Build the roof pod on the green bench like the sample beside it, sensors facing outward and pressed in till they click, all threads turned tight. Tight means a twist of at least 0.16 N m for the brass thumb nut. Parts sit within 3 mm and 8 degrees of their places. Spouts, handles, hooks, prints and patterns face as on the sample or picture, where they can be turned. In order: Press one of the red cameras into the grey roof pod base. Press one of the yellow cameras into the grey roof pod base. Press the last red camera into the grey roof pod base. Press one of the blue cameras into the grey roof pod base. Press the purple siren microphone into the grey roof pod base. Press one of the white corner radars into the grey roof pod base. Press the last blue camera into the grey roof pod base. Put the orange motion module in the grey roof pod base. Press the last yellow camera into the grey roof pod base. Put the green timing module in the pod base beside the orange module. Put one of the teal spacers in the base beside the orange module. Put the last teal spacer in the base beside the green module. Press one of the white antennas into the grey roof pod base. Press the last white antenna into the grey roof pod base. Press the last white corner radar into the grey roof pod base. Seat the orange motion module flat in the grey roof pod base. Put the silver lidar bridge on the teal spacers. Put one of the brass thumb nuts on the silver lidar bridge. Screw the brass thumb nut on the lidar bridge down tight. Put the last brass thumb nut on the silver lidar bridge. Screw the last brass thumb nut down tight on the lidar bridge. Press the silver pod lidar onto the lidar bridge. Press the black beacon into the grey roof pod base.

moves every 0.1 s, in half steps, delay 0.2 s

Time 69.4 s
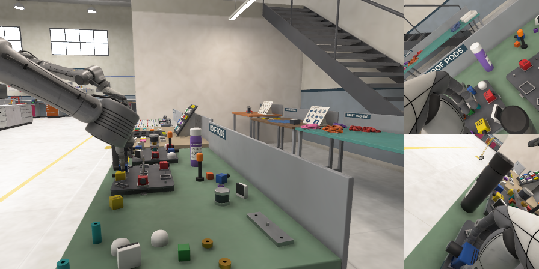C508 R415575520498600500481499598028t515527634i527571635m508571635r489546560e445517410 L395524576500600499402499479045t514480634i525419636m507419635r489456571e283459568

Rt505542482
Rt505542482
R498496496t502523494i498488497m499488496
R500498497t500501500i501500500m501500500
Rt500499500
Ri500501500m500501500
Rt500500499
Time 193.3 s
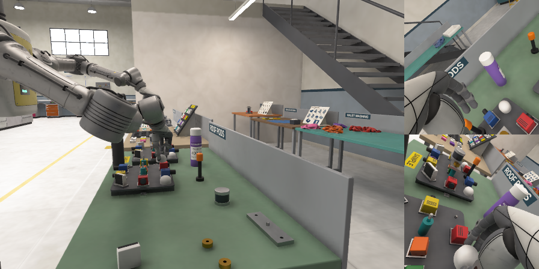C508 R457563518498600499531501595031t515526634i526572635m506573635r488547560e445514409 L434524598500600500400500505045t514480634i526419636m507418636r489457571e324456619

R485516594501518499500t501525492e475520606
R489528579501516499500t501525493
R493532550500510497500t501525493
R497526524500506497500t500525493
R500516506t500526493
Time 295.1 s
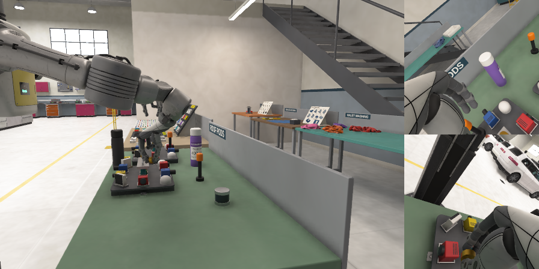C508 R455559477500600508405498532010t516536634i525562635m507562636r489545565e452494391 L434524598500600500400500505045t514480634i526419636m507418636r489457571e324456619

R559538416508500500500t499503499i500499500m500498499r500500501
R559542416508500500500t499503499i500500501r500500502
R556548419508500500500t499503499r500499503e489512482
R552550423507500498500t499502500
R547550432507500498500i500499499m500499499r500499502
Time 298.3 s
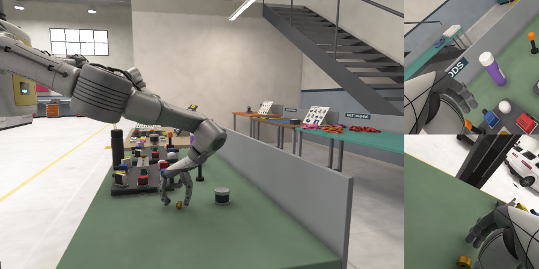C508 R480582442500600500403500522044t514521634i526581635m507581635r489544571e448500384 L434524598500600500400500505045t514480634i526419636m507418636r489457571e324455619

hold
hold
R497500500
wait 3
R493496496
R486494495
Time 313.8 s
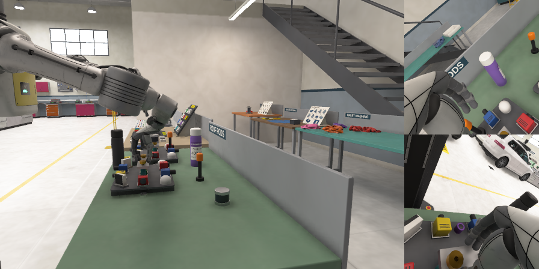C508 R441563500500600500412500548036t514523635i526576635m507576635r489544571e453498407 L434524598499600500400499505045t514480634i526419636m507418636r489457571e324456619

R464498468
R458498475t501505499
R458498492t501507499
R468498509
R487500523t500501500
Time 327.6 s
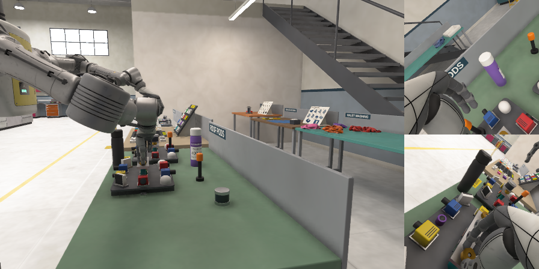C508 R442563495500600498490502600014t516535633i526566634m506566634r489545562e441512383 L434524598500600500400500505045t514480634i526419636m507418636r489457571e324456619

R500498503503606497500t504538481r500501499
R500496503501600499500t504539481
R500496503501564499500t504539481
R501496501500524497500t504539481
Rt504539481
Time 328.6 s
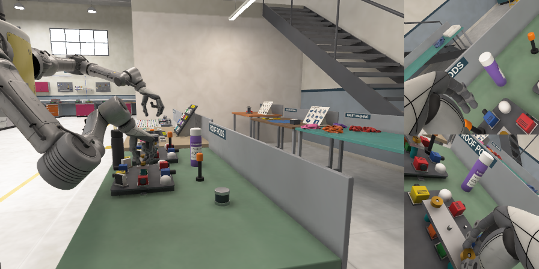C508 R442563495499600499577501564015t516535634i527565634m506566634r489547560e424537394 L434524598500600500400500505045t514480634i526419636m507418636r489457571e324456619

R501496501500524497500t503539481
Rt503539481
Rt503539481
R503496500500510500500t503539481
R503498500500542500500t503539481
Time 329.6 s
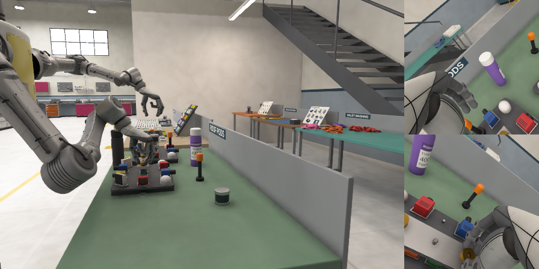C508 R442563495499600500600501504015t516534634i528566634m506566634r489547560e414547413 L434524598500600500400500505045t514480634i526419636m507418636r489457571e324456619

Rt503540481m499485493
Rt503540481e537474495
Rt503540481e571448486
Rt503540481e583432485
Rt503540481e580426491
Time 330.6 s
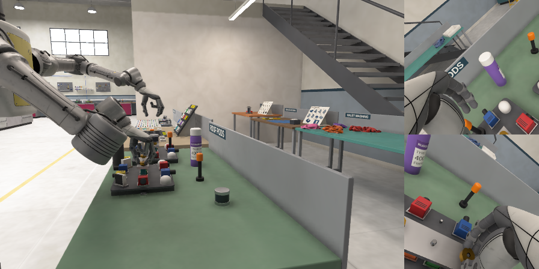C508 R442563495500600499600500502016t516534634i526566634m507566634r489547560e441520410 L434524598500600500400500505045t514480634i526419636m507418636r489457571e324456619

Rt503540480e553394528
Rt503540480e546390536
Rt503540480e538390542
Rt503540481e530390548
R500496503501510501500t503540481e517402556
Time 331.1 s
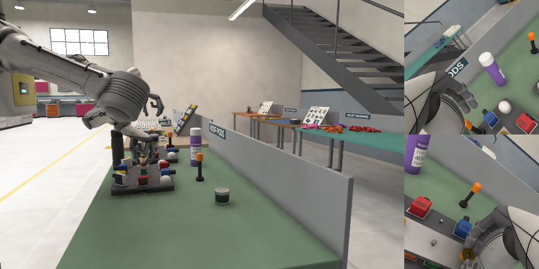C508 R442563495500600499600500502016t516534634i526566634m508566634r489547560e453498415 L434524598500600500400500505045t514480634i526419636m507418636r489457571e324456619

R501498501501540501500t503540480e503446559
R501498501500562500500t503540480e493494556
R501498501499546499500t503540480m498484492
Rt503539481i497485494m498482491
Rt503539481m498481491
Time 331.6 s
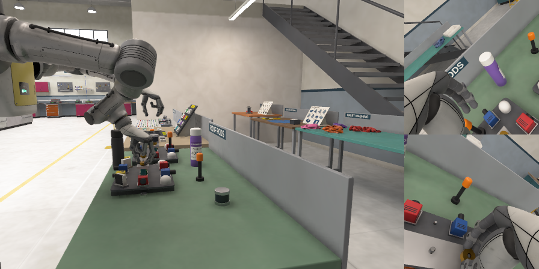C508 R442563495499600500598501479015t516534633i526564634m508568635r489547560e456480428 L434524598500600500400500505045t514480634i526419636m507418636r489457571e324456619

Rt503539481
R501498496500502500500t501529488i498490496m498486494
R500498497t500509498i499497499m500496499
R499496499500500500500t500499500i500501500m501500500
Rm501501500
Ri500501500
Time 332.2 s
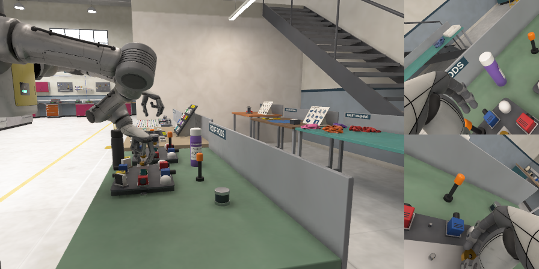C508 R443563496500600500596500472016t516534634i525564634m507568635r489547560e456481430 L434524598500600500400500505045t514480634i526419636m507418636r489457571e324456619

Rt500500499i500501500m500501500
Rt500498500i500503500m500503500
Rt500497500i500504501m499503500r500499503
R498490496t499495500i500507501m499505500r500498505
R501478496t499493500i500510501m499507500r500497507
R518468486500498500500t499491500i500512500m499509500r500498507
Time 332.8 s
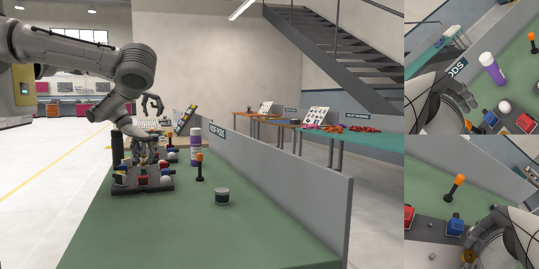C508 R443563496500600500596500472024t515530634i526568634m508572635r489546561e456481430 L434524598500600500400500505045t514480634i526419636m507418636r489457571e324456619

R540462474500494500500t498490500i500512500m499510500r500499505
R564472458500490500500t498490500i500512500m500511500r500500503e513454437
R581490449500488500500t498489500i500511500m500511500r500500502e510464423
R588502444500486500500i500507500m500507500e505472419
R589508443501486499500i500502500m500503500e501478421
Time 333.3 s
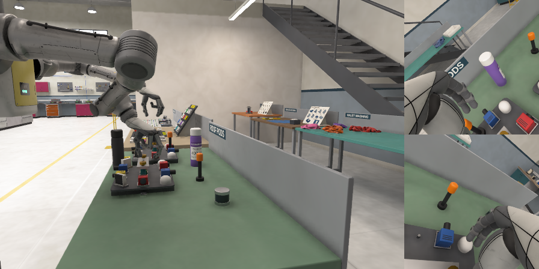C508 R453556489499600499597500477056t513515634i526588635m507588635r489543570e458472417 L434524598500600500400500505045t514480634i526419636m507418636r489457571e324456619

R589510443501486499500t500499500
R588510444501486499500
R588510444501486499500
R589510443501486499500e491490444
R589512443501486499500e490490451
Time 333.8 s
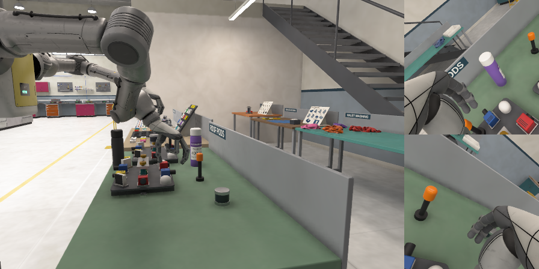C508 R475558476499600499599501489066t512510634i526592635m507592635r489543571e458468400 L434524598500600500400500505045t514480634i526419636m507418636r489457571e324456619

R589514445501486499500e491494459
R588518444501488499500
R588520444501488499500
R582524447501488499500
R572528452501488499500
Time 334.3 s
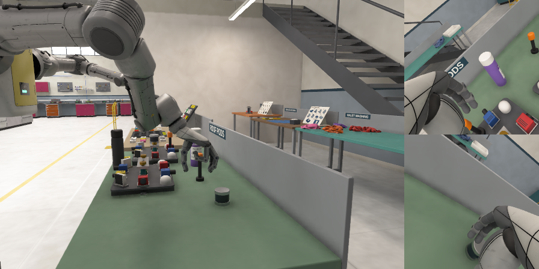C508 R499562462500600499600500502066t512510634i526592635m507592635r489543571e455466387 L434524598500600500400500505045t514480634i526419636m507418636r489457571e324456619

R553526467501492499500
R531522480501496499500
R512514492
R503504497e503500511
R499500499500500500500e503496511
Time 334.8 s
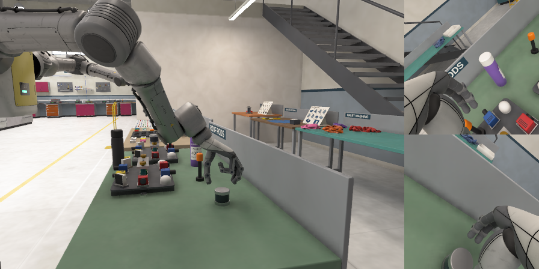C508 R517570451500600499599500511066t512510634i526592635m507592635r489543571e454471383 L434524598500600500400500505045t514480634i526419636m507418636r489457571e324456619

R499498499e502500507
hold
hold
hold
R499514499t501503500i500497500m500498500
R499530499503500500500t501506500i500495500m500495500
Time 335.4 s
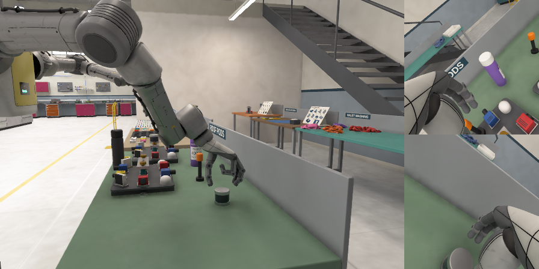C508 R517570451500600499599500511066t512510634i526592635m507592635r489543571e454470383 L434524598500600500400500505045t514480634i526419636m507418636r489457571e324455619

R497540497i500495500m500495500
R497540497t501505500i500495500m500495500
R499530499t501504500i500495500m500495500
R499518499t501504500i500495500m500495500
Ri500495500m500495500
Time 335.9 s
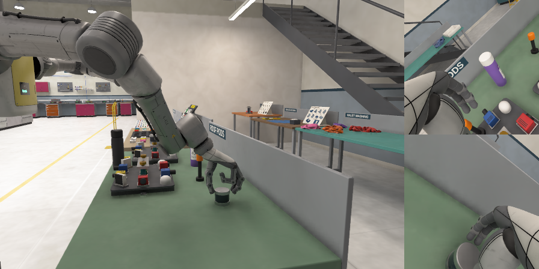C508 R517579451499600500599501511053t513516634i526585635m507586635r489543571e454478385 L434524598500600500400500505045t514480634i526419636m507418636r489457571e324455619

Rt501503500i500495500m500495500
R499498499t500503500i500495500m500495500
Rt501504500i500495500m500495500
Rt500503500i500499500m500498500
Rt501512498i499496499m500496498r500500498
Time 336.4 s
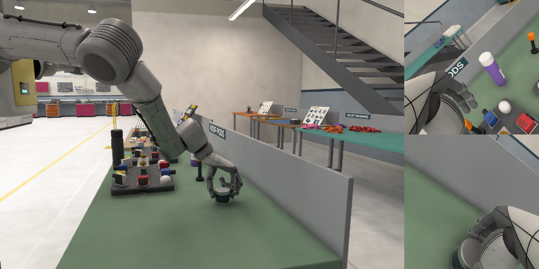C508 R517580451500600501599500511043t513519634i526578635m507579636r489543571e454479385 L434524598500600500400500505045t514480634i526419636m507418636r489457571e324455619

Rt502521496i499492498m500492497r500500497
Rt502523495i499490498m500490497r500500497
Rt502523495i499488498m499488497r500500497
Rt502523495r500500497
Rt502523495r500500497
Rt502523495r500501497
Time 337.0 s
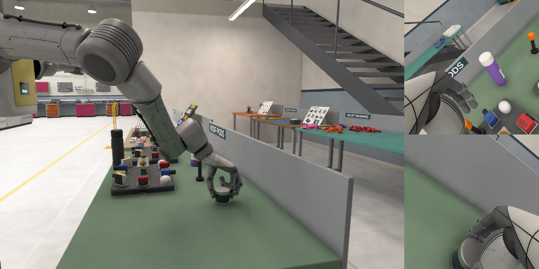C508 R517580452500600501599500511040t514521634i526577635m507578635r489543568e454479385 L434524598500600500400500505045t514480634i526419636m507418636r489457571e324455619

R499498499t502526494i498487497m500488496r500501497
R497488500t502529493i498486497m500487496r500501497
R490474505500498500500t502529492i498486496
R471460520500496500500t502529492m500486495r500501498e504470501
R451454534500492500500t502529492e506464505
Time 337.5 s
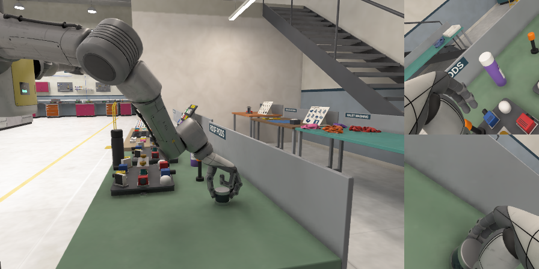C508 R517579452500600501599500511040t514522634i526577636m507578635r489545562e454477384 L434524598500600500400499505045t514480634i526419636m507418636r489457571e324455619

R433454548500490500500t502528492r500502499
R422460557500488500500t502528492
R420464560500486500500t502528492
R420464560500486500500t502528492e509480526
R420464560499488501500t502529492
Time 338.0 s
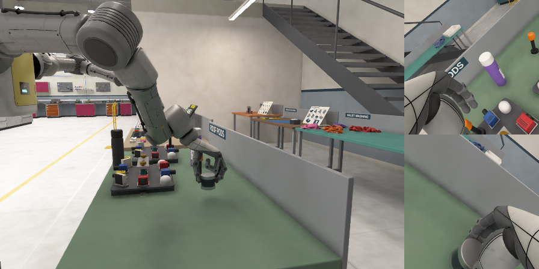C508 R503569462500600501598500518040t514522634i526577635m507578635r489547560e455471384 L434524598500600500400500505045t514480634i526419636m507418636r489457571e324455619

R420464560500488503500t502528492
R420466560500486503500t502528492
R418466561500486500500t502529492e509488541
R418468558500486500500t502528492e511486553
R420470560500488500500t502528492e509488553
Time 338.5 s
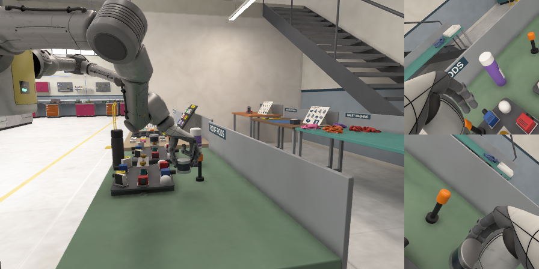C508 R480559480500600500595500532040t514522634i526577635m507578635r489547560e457467394 L434524598499600500400499505045t514480634i526419636m507418636r489457571e324455619

R418468561501488501500t502529492e509492559
R417472560500486503500t502528492e509494562
R418476561499486501500t502528492e504498568
R418484561500486500500t502528492e503504575
R422494557501488501500t502528492e498510574
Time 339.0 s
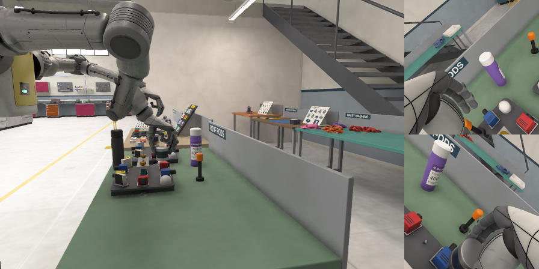C508 R460553495500600500591500542040t514522634i526577635m507578635r489547560e459464406 L434524598500600500400500505045t514480634i526419636m507418636r489457571e324456619

R430502548501488501500t502528492e496514561
R450504535t502528492
R469506520500496500500t501528492
R486500506t501528493
R494498500501498501500t501528493
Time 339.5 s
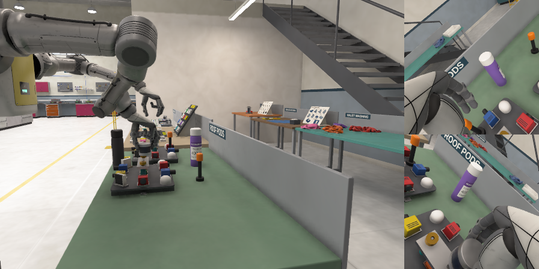C508 R441552510500600500586500551040t514522634i526577635m507578635r489547560e458468424 L434524598500600500400500505045t514480634i526419636m507418636r489457571e324456619

Rt501529492
Rt501529492
R500500497t501529493
R500510494t501529493
R498520493t501529492
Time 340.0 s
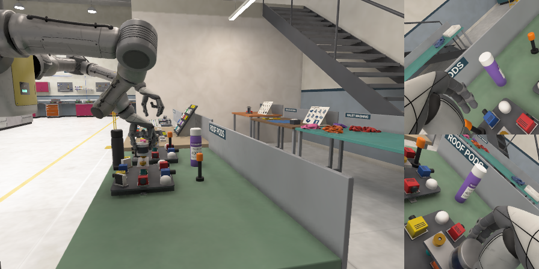C508 R440552511499600501585500552040t514521634i526577635m507578635r489547560e458468424 L434524598500600500400500505045t514480634i526419636m507418636r489457571e324455619

R497522495t501529492
R498518496t501529492
R500514497500500497500t501529492
R500512497t501529492e499504507
R499506499t501529492
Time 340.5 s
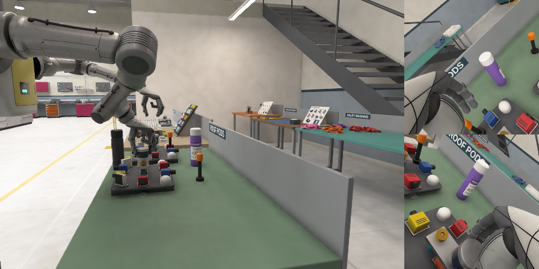C508 R440557510499600501585500552040t514521634i526577635m507578635r489547560e458472424 L434524598500600500400500505045t514480634i526419636m507418636r489457571e324455619

R499500499t501529492
Rt501529492
Rt501529492
Rt502534490i498483496m499484495
Rt503541485i497479494m499480493
R500502497t503543484m499480492
R500508497t504544483i497477493m500478491
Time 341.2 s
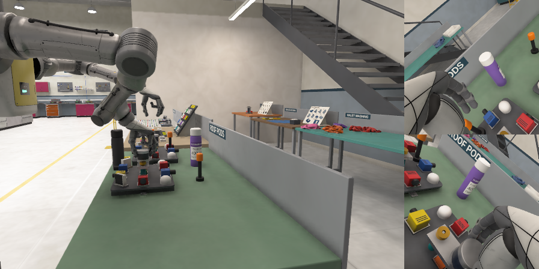C508 R440559510500600500585500552039t514522634i526577635m506577635r489547560e457473425 L434524598500600500400500505045t514480634i526419636m507418636r489457571e324456619

R500514497t504544483
R498520496t504544483i498476493
R498524496t504544483m499478492
R499530499t505544483
R499534499t505544484
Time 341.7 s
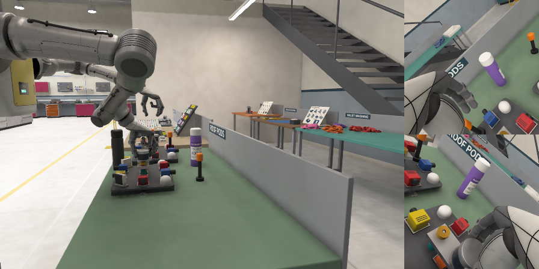C508 R440560510501600501585499552039t514522634i527577635m507577635r489547560e457474425 L434524598500600500400500505045t514480634i526419636m507418636r489457571e324456619

R497534497t505545484m499478492
Rt505545484
Rt505545483
Rt505545484
R497532497t505545484
R497522497t505545484
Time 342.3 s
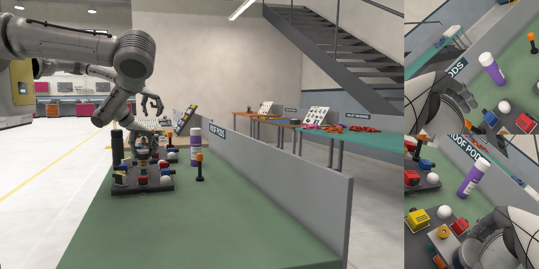C508 R440560510501600501585499552039t514521633i527576635m507576634r489547560e457475425 L434524598500600500400500505045t514480634i526419636m507418636r489457571e325456619

R497510497t505545484
R497502497t505545483
R497494497t505545484e500492503
R497492497t505545484
Rt505545483
Rt505545483
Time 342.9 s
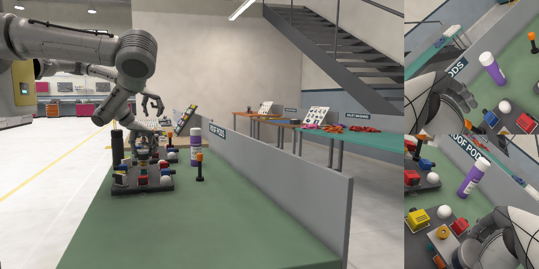C508 R440559510500600500585500552039t514521634i527576635m507577635r489547560e457473425 L434524598500600500400500505045t514480634i526419636m507418636r489457571e324456619

Rt505545483
R497496497t503535490i497483496m499483494
Rt501512498i499494499m500494498
R500498497t500499500i500500499m501500500
Ri500500499m500500499
Ri500501500m500501500
Rt500500499
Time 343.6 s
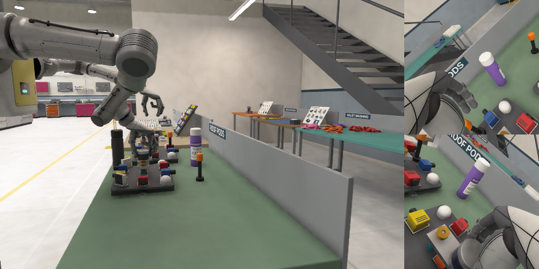C508 R440559510500600500585500552041t514520634i527577636m508578636r489547560e457473425 L434524598500600500400500505045t514480634i526419636m507418636r489457571e324455619

Rt500498499i500502500m500502500
Rt500498500i500503500m500503500r500499503
R500490497t499496501i499506500m500506500r500498505
R499478499i499507500m499507500r500499506
R501456499i499505500m499504500r500499506
R505432497r500499505e504442496
R532434497t500501500r500498504
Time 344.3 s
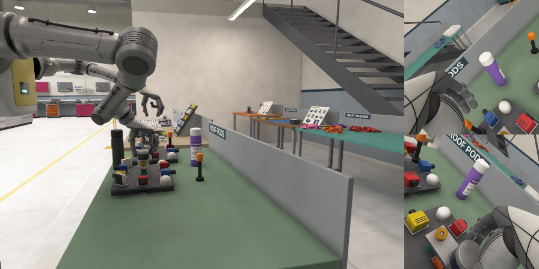C508 R440556510500600500585500552055t513514634i526586635m507586636r489545566e458470424 L434524598500600500400500505045t514480634i526419636m507418636r489457571e324456619

R569458498500498500500r500499502
R598482496500494500500
R606496495500494500500e502482464
R606504495500496500500e500488479
R605506497500496500500e501496484
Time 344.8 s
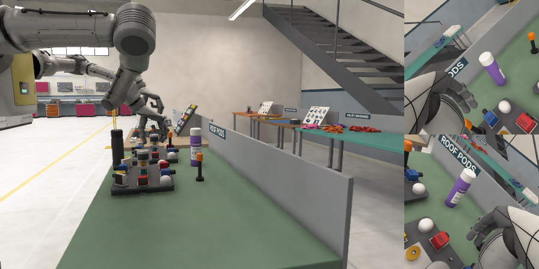C508 R456545510500600500584500554056t513515634i526587635m507587636r489543571e459459416 L434524598500600500400500505045t514480634i526419636m507418636r489457571e324456619

R605506497501494499500e501502487
R606508495501494499500e500506500
R600512496501496499500e500510506
R590514495501496499500e500514508
R568518496e501518511
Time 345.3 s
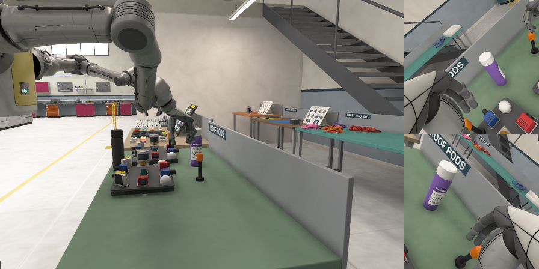C508 R485547510499600499581501558056t513515634i526587635m506587636r489543571e459458414 L434524598500600500400500505045t514480634i526419636m507418636r489457571e324455619

R542518498e501518514
R518514498501500499500
hold
hold
hold
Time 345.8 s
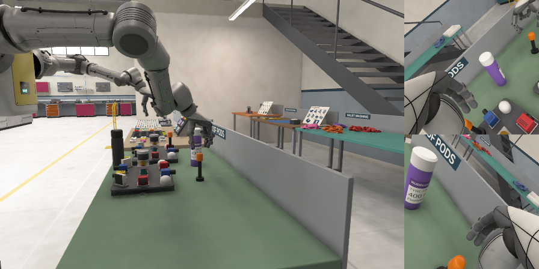C508 R499551510499600500580501560056t513515634i526587635m506587636r489543571e459461416 L434524598500600500400500505045t514480634i526419636m507418636r489457571e324455619

R499502499i500499500m500499500
R499516499t501504500i500496500m500496500
R499530499t501505500i500495500m500494500
R497538497t501505500i500495500m500494500
R497540497t501504500i500495500m500494500
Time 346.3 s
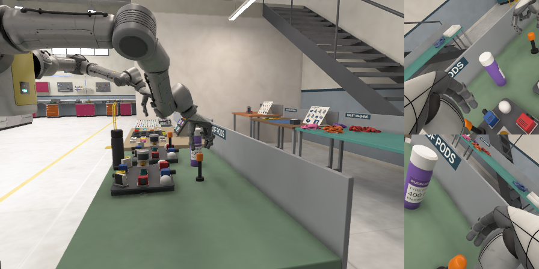C508 R499554510500600500580500560051t513517634i526584635m506584636r489543571e459464416 L434524598500600500400500505045t514480634i526419636m507418636r489457571e324455619

R498530496t501504500i500495500m500494500
R497518497t501504500i500495500m500494500
R499508499t501504500i500495500m500494500
Rt501504500i500495500m500494500
Rt501504500i500495500m500494500
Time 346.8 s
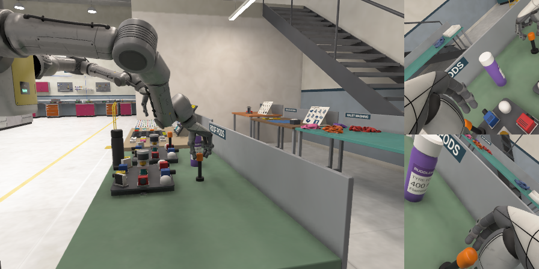C508 R498562510500600500580500560037t514523634i526577635m506575636r489543571e458470417 L434524598500600500400500505045t514480634i526419636m507418636r489457571e324455619

Rt501504500i500495500m500494500
Rt501504500i500495500m500494500
Rt500502500i500494500m500499499
Rt500499500i500494500
Ri500494500
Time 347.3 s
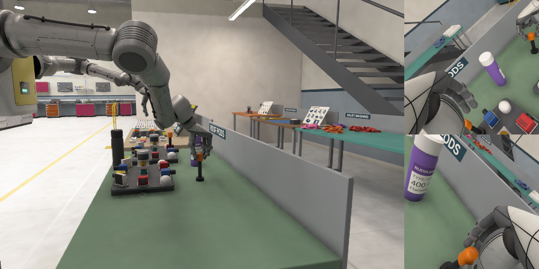C508 R498562510500600500580500560024t515528634i526569636m506567636r489543571e458471417 L434524598500600500400500505045t514480634i526419636m507418636r489457571e324455619

Rt501506499i499498499m500497499
Rt502515497i499497498m500494498r500500498
Rt502516496m500494498r500500497
Rt501515496i499494498m500493498r500500497
Rt501514497i498493498r500500497
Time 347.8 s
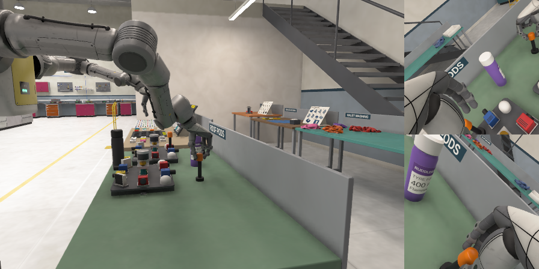C508 R498562510500600500580500560021t515529634i526565635m506566635r489544570e458471417 L434524598500600500400500505045t514480634i526419636m507418636r489457571e324455619

Rt501514497m500492497r500500497
R498496496t501517495i498491497m500491496r500500497
R497488497t502519495m499490496r500501497
R491476498t502520494i498490497r500501497
R470464503500498500500t502520494r500501497e501470501
